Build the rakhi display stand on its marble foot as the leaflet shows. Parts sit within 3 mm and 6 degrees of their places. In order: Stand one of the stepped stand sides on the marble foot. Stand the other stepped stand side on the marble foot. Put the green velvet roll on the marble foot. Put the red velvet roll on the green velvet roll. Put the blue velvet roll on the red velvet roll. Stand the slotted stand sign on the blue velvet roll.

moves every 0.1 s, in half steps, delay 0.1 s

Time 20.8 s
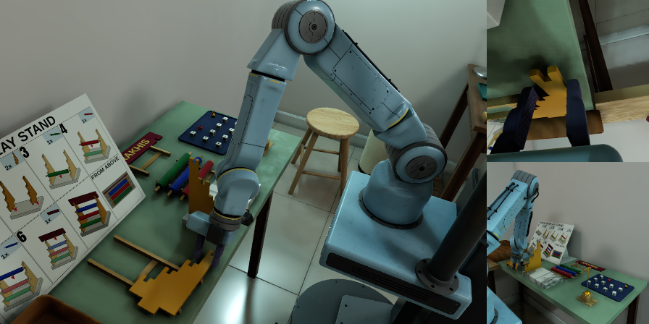C538 R500673380481591462589500455035e534556432

R498508500
hold
hold
R500500502500500500465
hold
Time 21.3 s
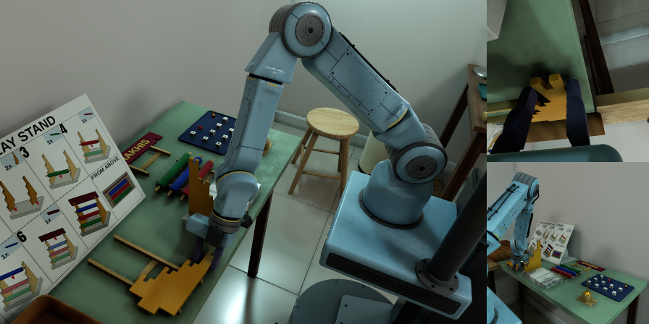C538 R499675380481591462589500455035e532557432

R500500500
hold
hold
hold
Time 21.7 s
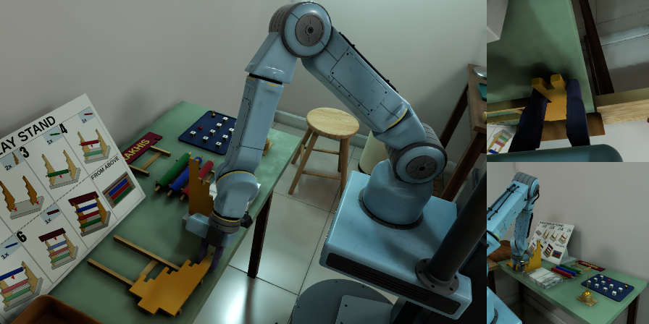C538 R499675381481591462589500455022e532557432

hold
hold
R500474500500504498500
R502446502497508496500
R503422504494518491500
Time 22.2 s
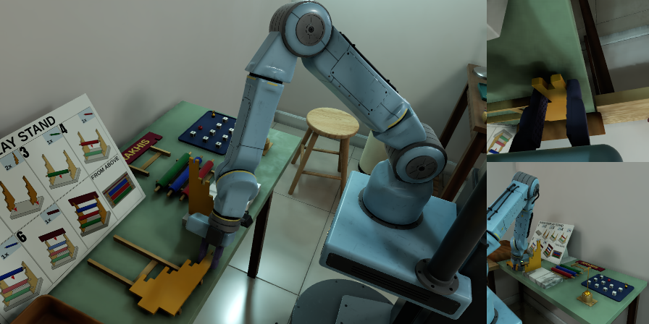C538 R499673381481591462589499454022e534556432

R504410507493528485500
R504406509492532481500
R504406511490532482500
R501408516490532482500
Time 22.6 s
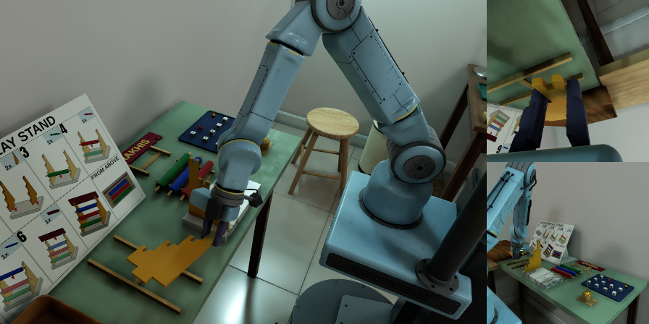C538 R500654382483591461578489439022e546544436

R502412520490532484500
R503414522490532484500
R501416526490532482500
R502420530490532480500
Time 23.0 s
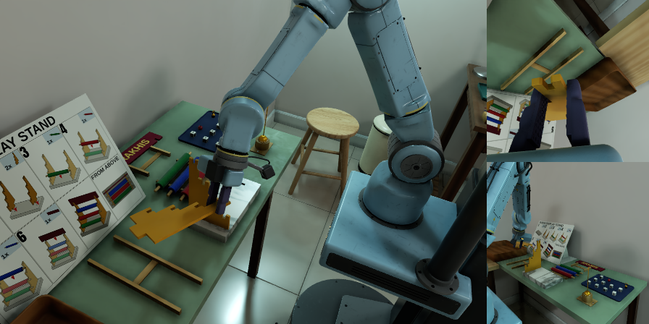C538 R501635386485590459559475423022e560534440

R501428533490530482500
R500434537490530480500
R500442541490530480500
R501452543488528480500
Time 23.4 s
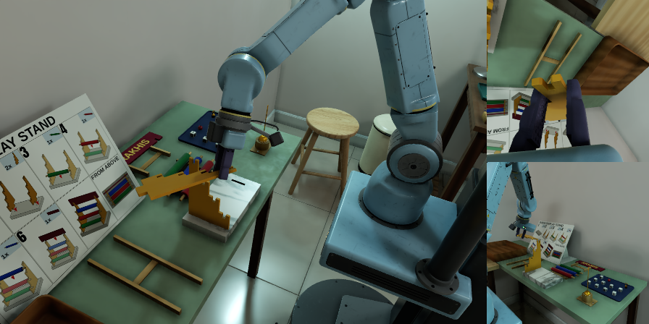C538 R501619393488589455534462414022e571528441

R501460543485528479500
R498472541485528479500
R499480543485526477500
R500488541485524477500
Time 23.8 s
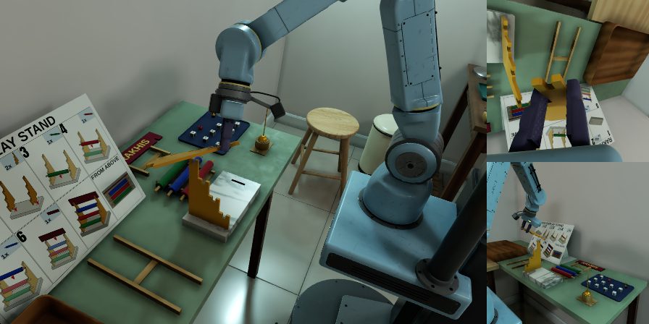C538 R501610403491585449508449414022e576527443

R500494539485526479500
R500500537485526479500
R500504537483524477500
R499508535483524477500
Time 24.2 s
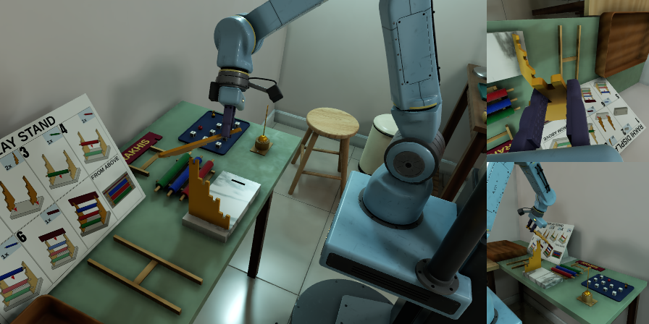C538 R502608411495580440482441422022e575527447

R501508533483526477500
R500510531483526477500
R498514531483524477500
R500514531483524477500
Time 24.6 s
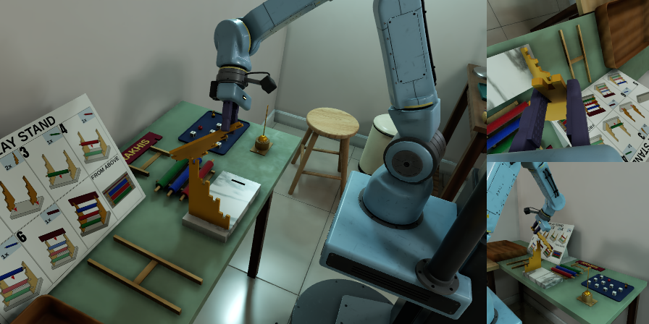C538 R502610418496572431457436436022e573530453

R500514529483524477500
R499514527485526477500
R498516529485526477500
R499516527485524479500
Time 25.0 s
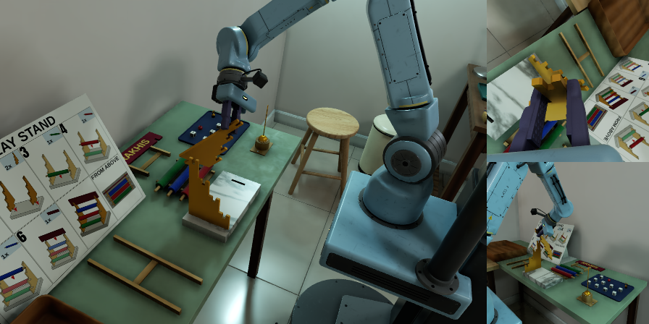C538 R501613425494564423435439454022e570532458

R498516529485526479500
R499516527485526477500
R499516527485526477500
R498518527485526477500
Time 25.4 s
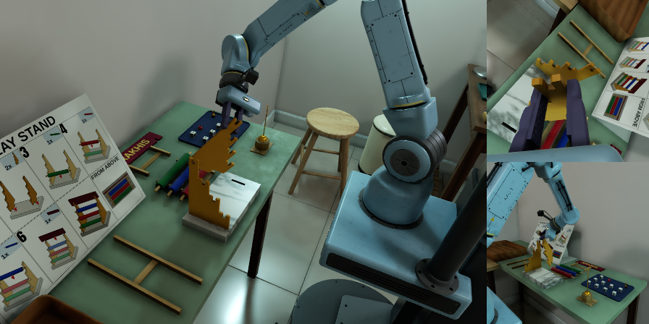C538 R501616431489556418419447475022e568535463

R498518529485526477500
R498518531485526477500
R498516529485526479500
R496518531487526476500
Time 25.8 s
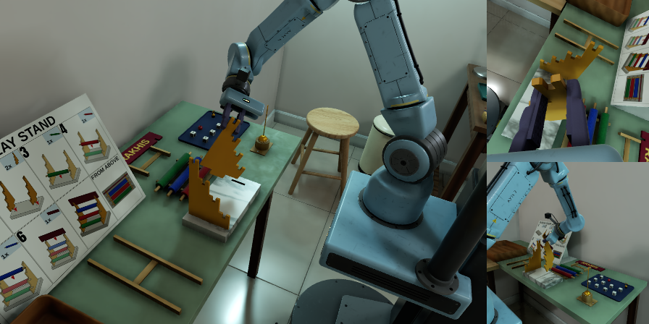C538 R501620437482549415408461498022e566538467

R497518533487526476500
R497518533487528476500
R497518535487528476500
R495518536489526476500
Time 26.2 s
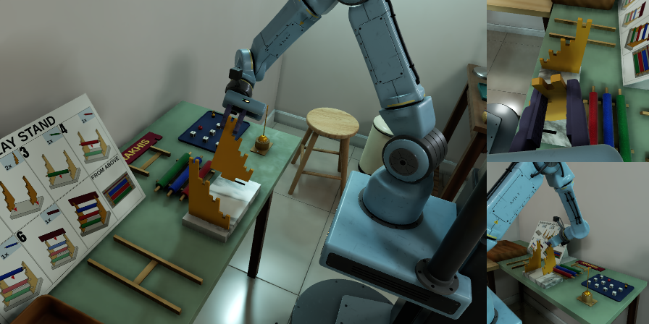C538 R500624444472544414404479520022e565540471

R496518538489524478500
R498514529490520484500
R499508523494514489500
R498504511497506495500
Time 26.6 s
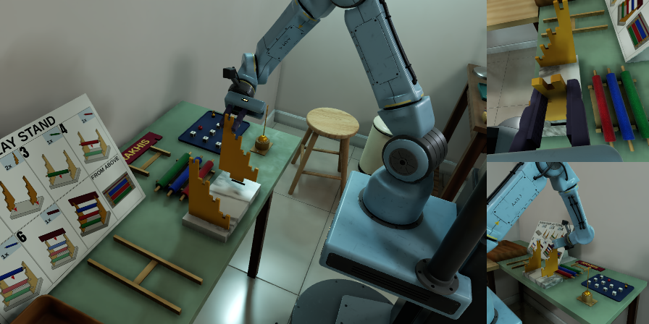C538 R499628452464542417408497539022e564543474

R499502504500502498500
hold
hold
R501506504
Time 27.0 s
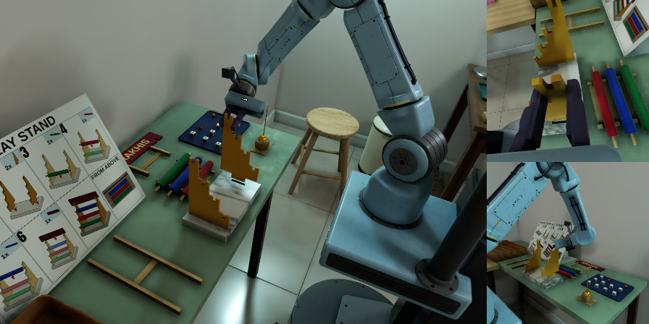C538 R499628453462542417409500541022e564543475

R501512506
R501514506500500498500
R501512504
R500510502
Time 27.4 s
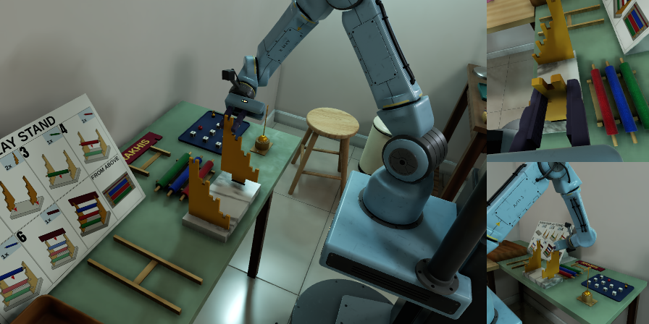C538 R499630454463542417409500541022e563544476

R500512502
R500512500
R500514500
R500516498
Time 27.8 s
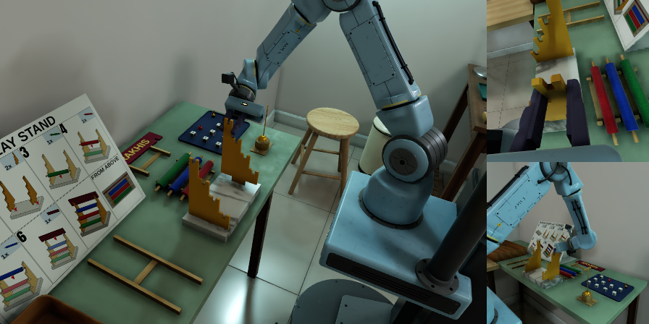C538 R499633455463542417409501541022e562546477

R500514500
R502512500
R502508500
R500504500
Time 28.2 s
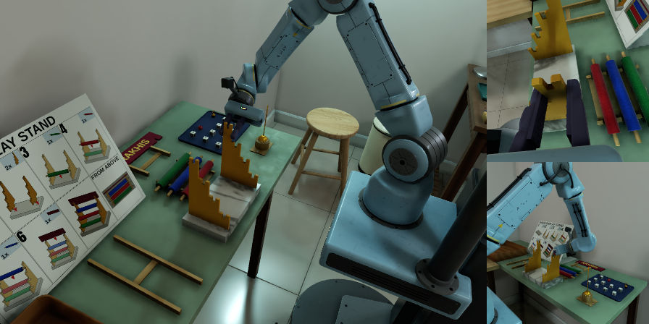C538 R499636455463542417409500541022e561547478

hold
hold
R500504500502500500510
R500504500502500500509
R500502500
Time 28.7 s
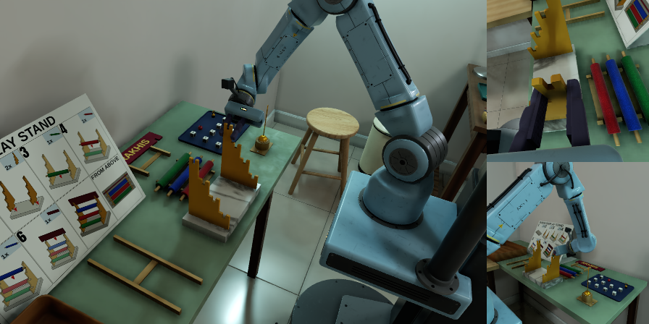C538 R500636455462542417409500541022e561547478

hold
hold
hold
R506490519
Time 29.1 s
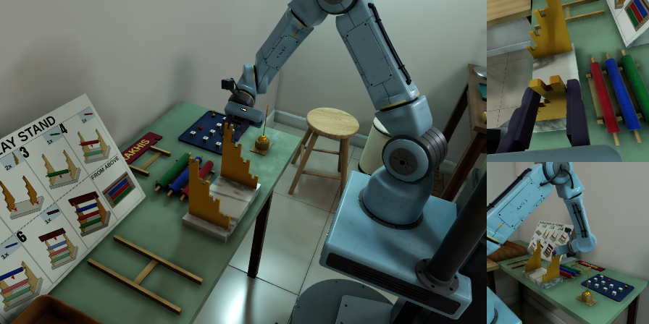C538 R499637455463543418409500541031e560547478

R510482539
R502482547505500497500
R485488538513498493495
R465498526524498489500
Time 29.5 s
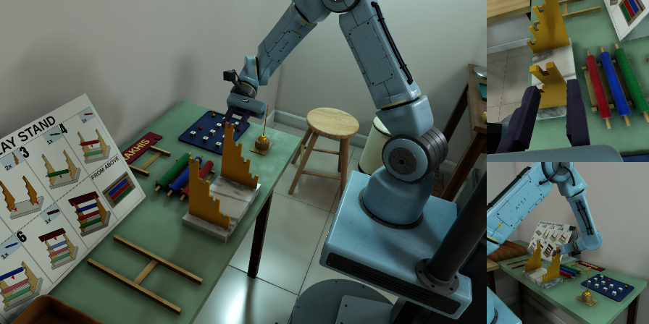C538 R500634462464546419409501541031e563547479

R453510520532496485500
R447518511533496483500
R444524508533498483500
R445530499536498484500
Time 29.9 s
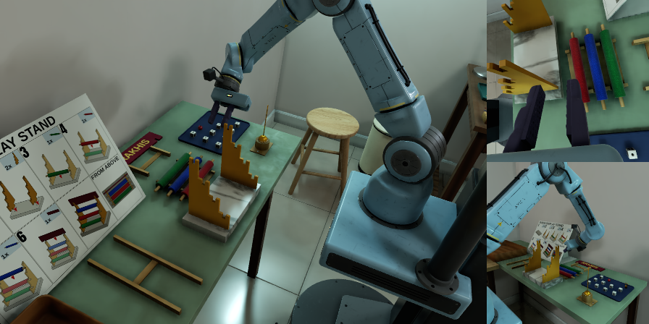C538 R490636466472566430408502539026e557547473

R445538491536498486500
R446542485536498486500
R445546481536498486500
R448548476536500488500
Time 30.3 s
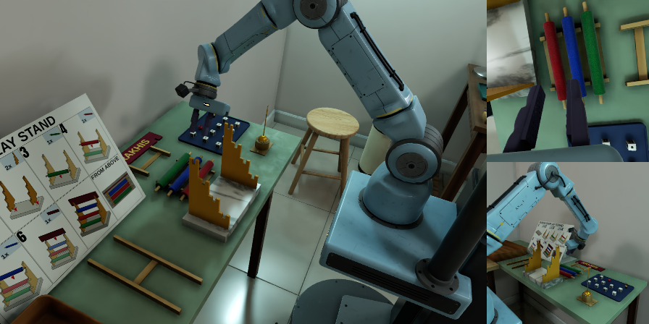C538 R478644464482585450407502538026e546550462

R449548472536500488500
R451548469536500488500
R455552471538500488500
R461554471536500488500
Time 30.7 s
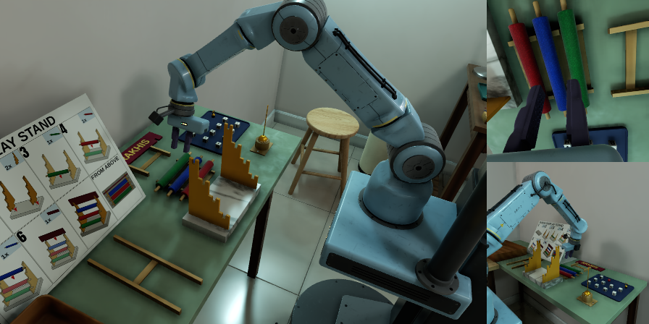C538 R467655459490596475407501538026e534557447

R468552472534500489500
R477544480527500490500
R487532486519498494500
R494518493509500496500
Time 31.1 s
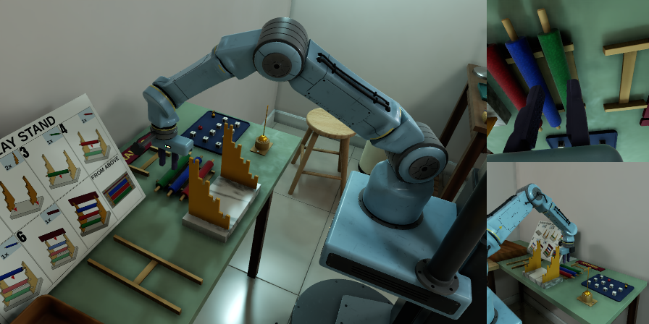C538 R461665454498600497407500537026e525568432

R499506496504500499500
hold
R500500500
hold
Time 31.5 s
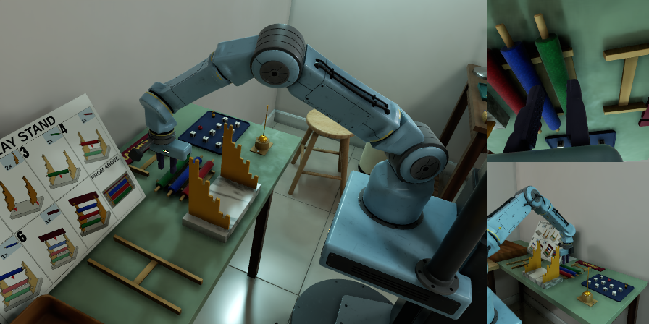C538 R460666453499600500407499537026e524570429

R500502500
R500510500
R500522498498500498500
R500526498
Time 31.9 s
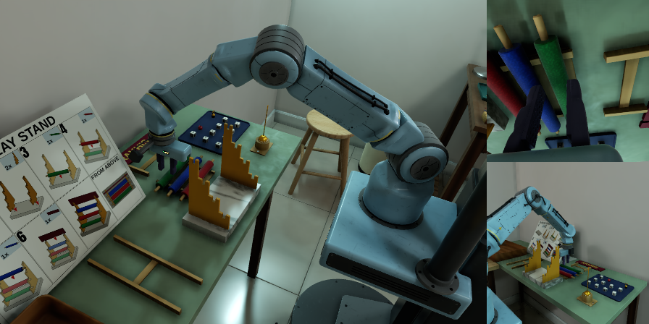C538 R460668453499600500407500537026e523571429

R500524498
R500522500
R500520502
R500512502
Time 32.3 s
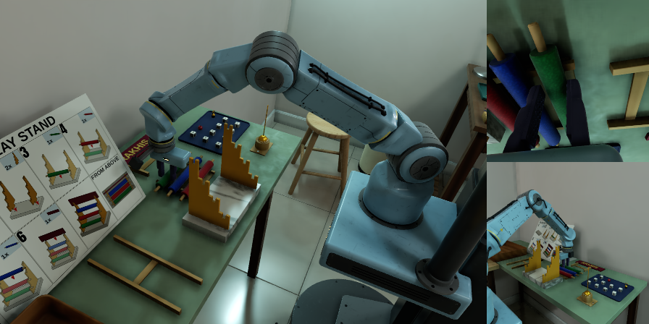C538 R460673453500600499407500537026e522574429

R500506500
hold
hold
R500500500500500500474
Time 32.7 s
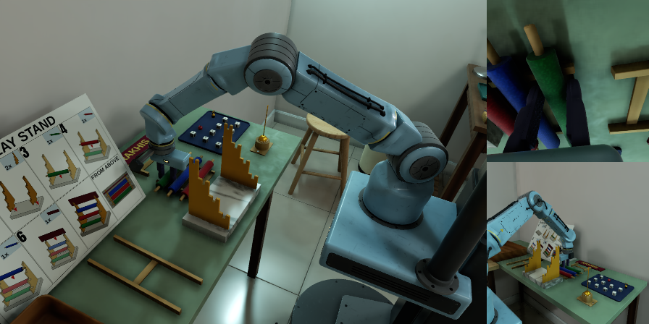C538 R460675453500600499407500537026e521575430

hold
hold
hold
hold
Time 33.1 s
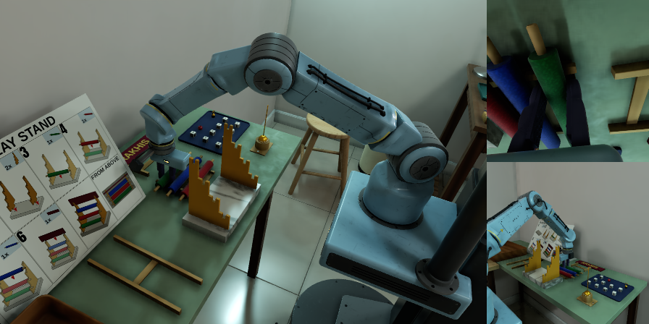C538 R460675453500600499407500537023e521575429

hold
R500476500
R502452500502500500500
R517432492510500498500
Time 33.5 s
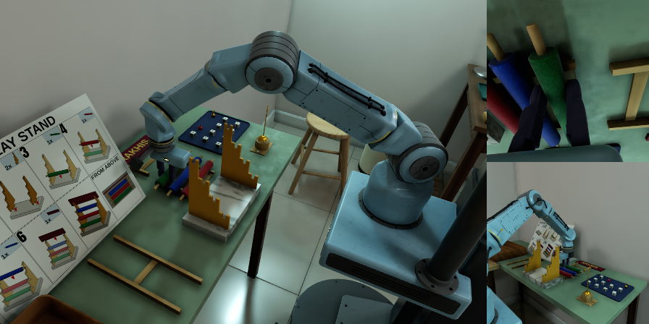C538 R460671453500600499407500537022e522574429

R532426485517498494500
R546416478523496491500
R554412476526494488500
R560410473530494490500
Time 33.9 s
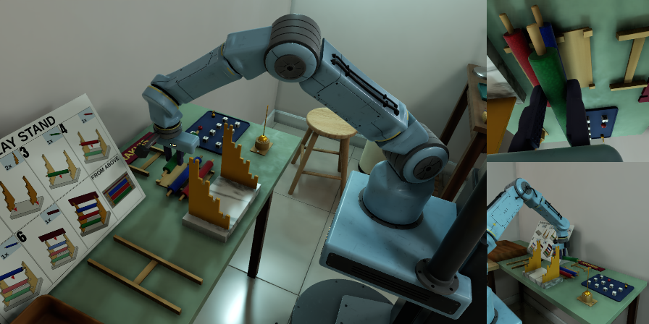C538 R468655449504599512406500535022e529563420

R563410470530496490500
R565416468527496490500
R568424465523496493500
R576440455516500499500
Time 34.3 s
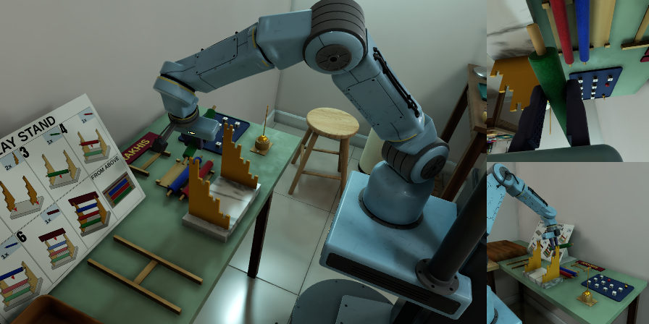C538 R481636443510594532405499531022e543550406

R582462444507502505500
R579498438492504510500
R574532435479506515500
R563558440471506518500
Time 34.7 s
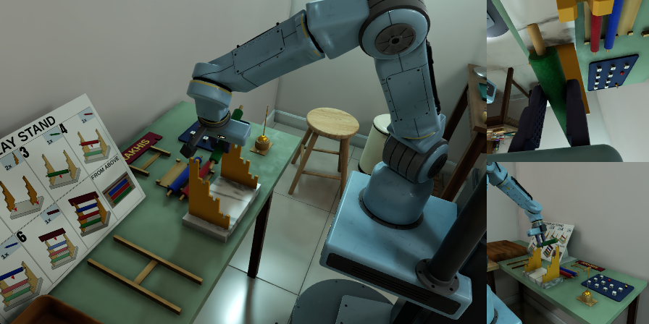C538 R498631431505595532406494533022e560539399

R552572444467506519500
R534586458469506517500
R519592472473506516500
R502576489482504510500
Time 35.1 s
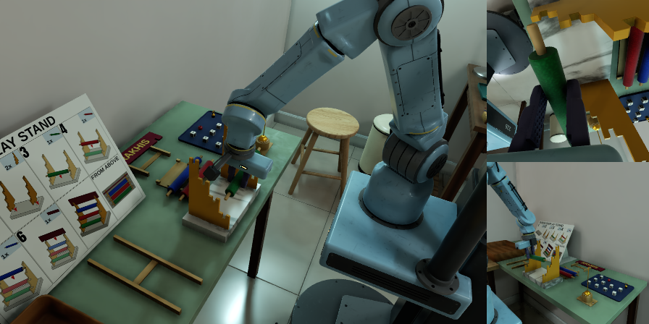C538 R508648420493599510409489539022e565535403

R493552504491502506500
R491526506
hold
hold
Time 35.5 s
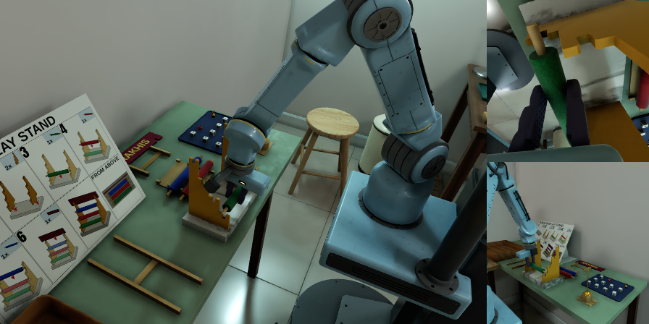C538 R507658420488599505410488542022e556538408

R500500500
hold
R498506500
R496510501498498500500
R496512501
R500512502
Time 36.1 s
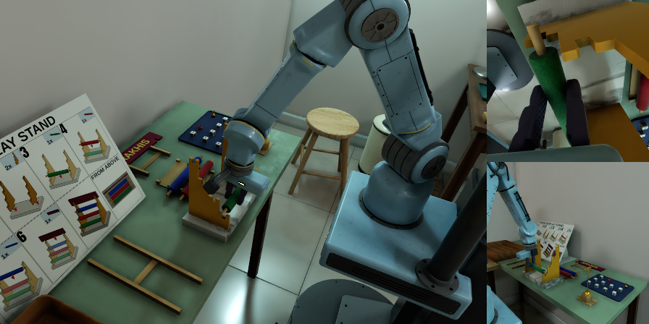C538 R507659420488599504410488541022e555539408

R500514500
R500514500
R500512500
R500510500
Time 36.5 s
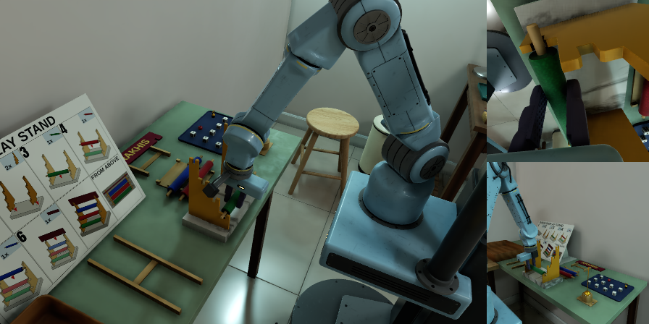C538 R507662420488599504410488541022e553541409

R500508500
R500504500
hold
hold
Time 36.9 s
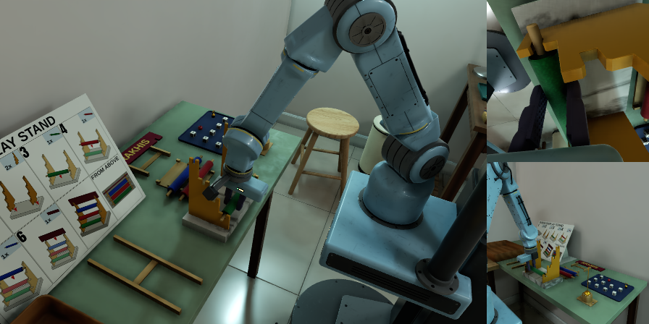C538 R507663420488599504410488541022e551542409

R500500500500500500510
R500500500500500500506
hold
hold
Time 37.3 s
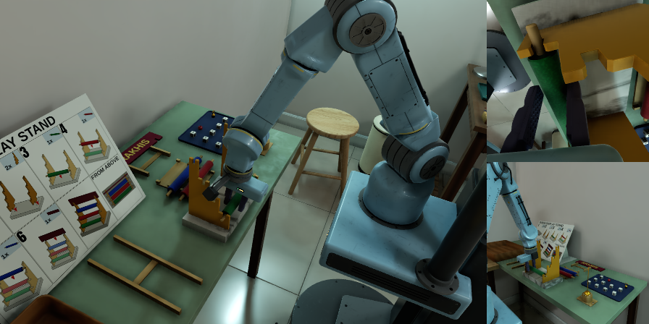C538 R507663420489599504410488541031e551542409

hold
hold
R502480500
R500458498
R487448499496502501500
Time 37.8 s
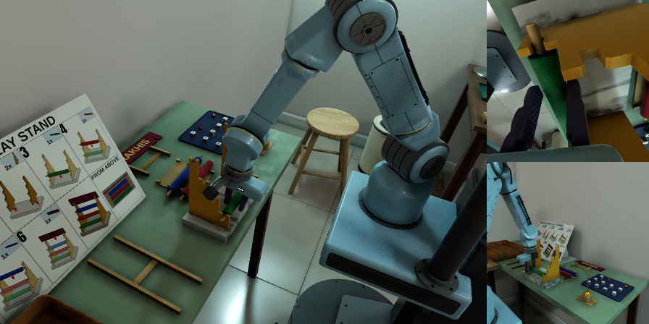C538 R507662420489599504410488541029e553541409

R468448503490504502500
R441454510484506503500
R420462519482506502500
R415484534485502499500
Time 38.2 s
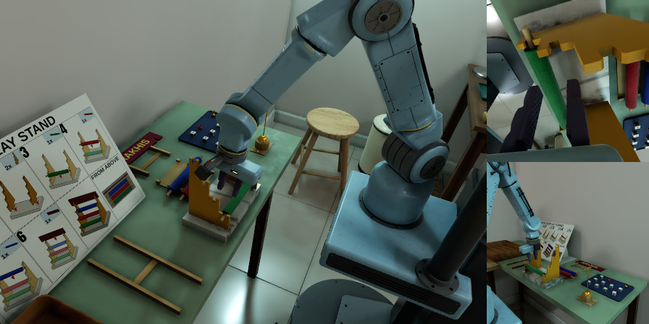C538 R500651421487599497411489544029e557537412

R424506549492498493500
R441532561502494489500
R459554566510490488500
R471564567514490489500
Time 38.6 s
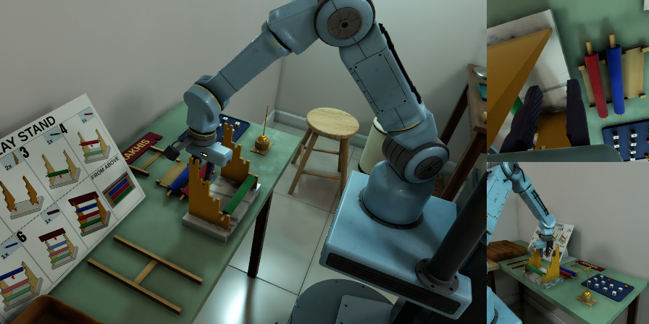C538 R484651431492599492410496544029e545545420

R479564564512490491500
R484552548507494494500
R489534533
R495516515
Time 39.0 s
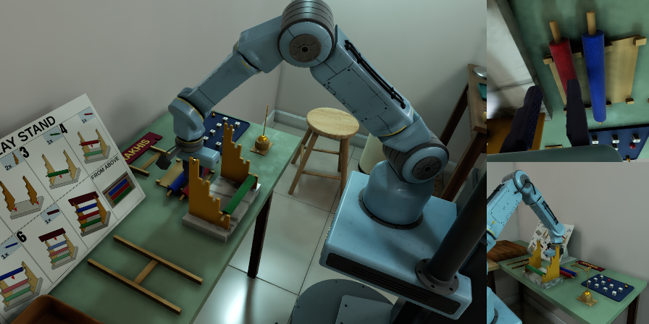C538 R479665444499600499407500538029e533556423

R499504504500500500500
hold
R500500500
R500502500
R500510498
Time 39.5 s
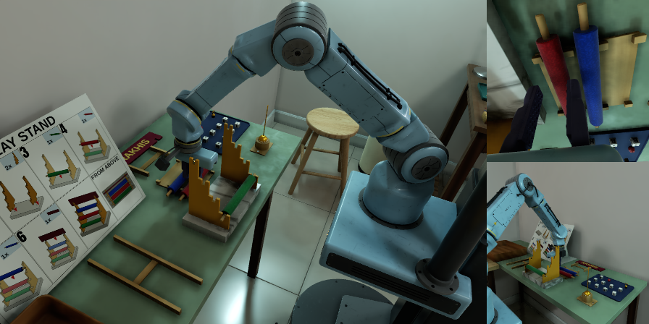C538 R478667446499600499407500538029e532558425

R500520498
R500526498
R500526500
R500522500
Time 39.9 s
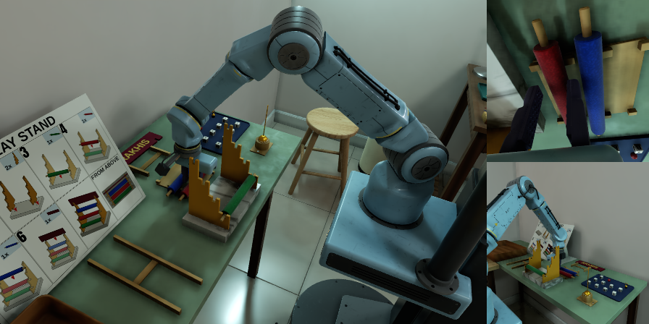C538 R478671445500600499407500538029e530560425

R500516500
R500512500
R500508500
hold
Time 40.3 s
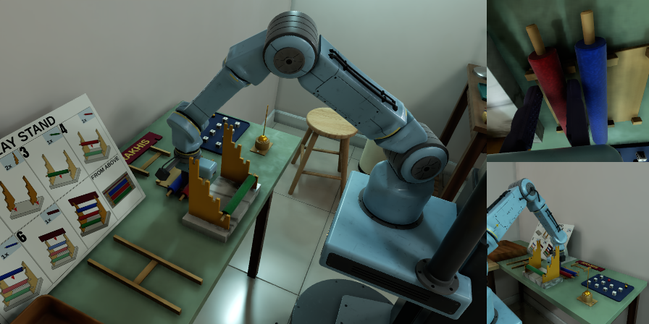C538 R478674446500600499407500538029e529563425

hold
R500500500500500500471
hold
hold
hold
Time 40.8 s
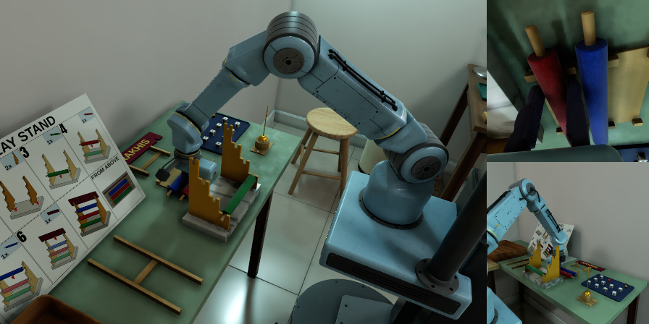C538 R478675445500600499407500538023e528563425

hold
hold
hold
hold
R498476500
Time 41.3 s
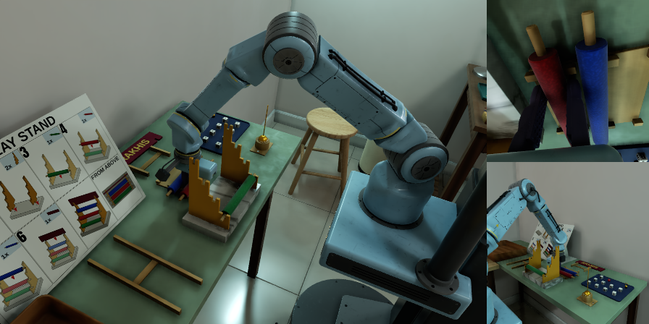C538 R478675445500600499407500538022e528563425

R500450500
R505424495506496499500
R508412490512492498500
R514400487518488498500
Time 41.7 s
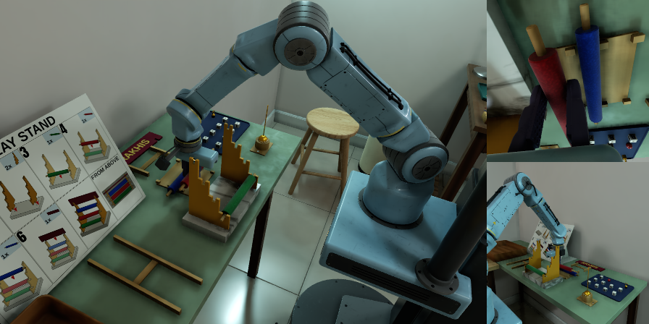C538 R478663445500600502407499536022e533557423

R518396490520486500500
R520396488520486500500
R526398486520486500500
R537406480517492503500
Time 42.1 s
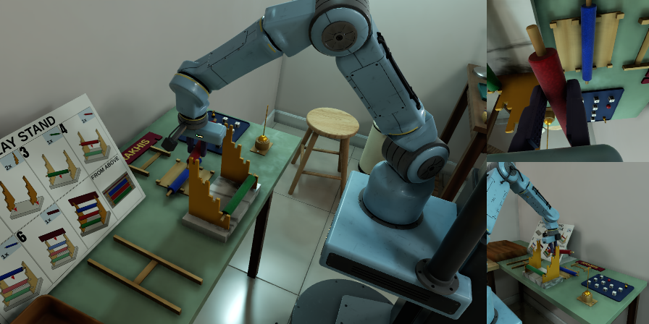C538 R482640442499599516403495525022e545546414

R549416469511498506500
R562446454500506508500
R569480439488514511500
R564522434480518510500
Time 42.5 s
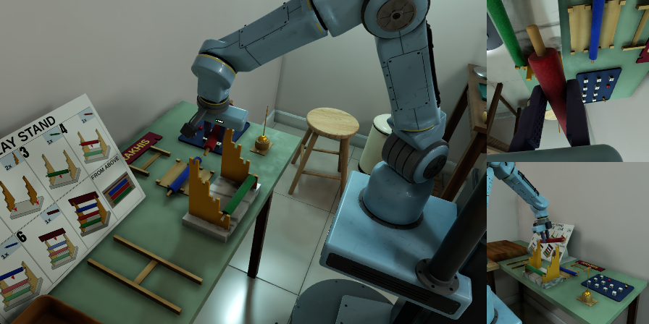C538 R494626434494598520404489526022e563534409

R552554434475520509500
R523578454479516506500
R504588479487510505500
R491576496492504502500
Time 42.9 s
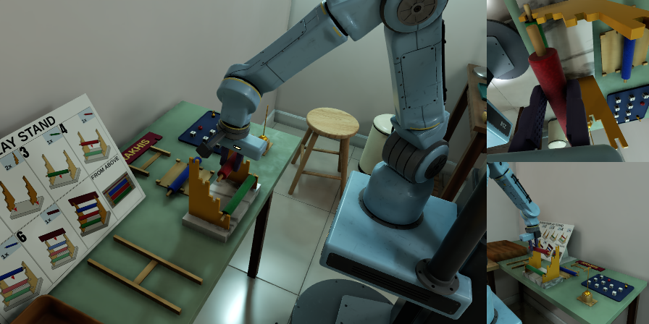C538 R502638422489599506409488540022e568531409

R488552502
R493524504
hold
R500500500
